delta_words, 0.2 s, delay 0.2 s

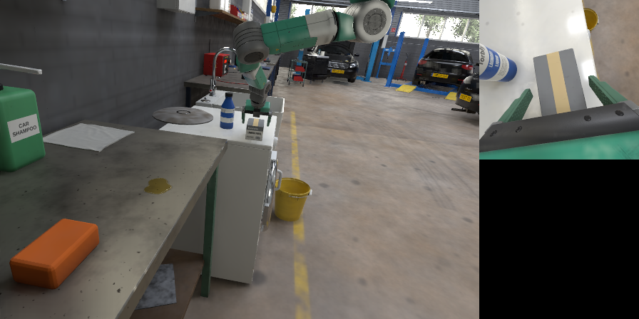R 114 376 1400, 5 85 52, 100 0 -9, 110. Base. Camera 1298, 4 38 92, 100 -9 0

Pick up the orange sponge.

R left 1 up 80 near 22 tipaway 0
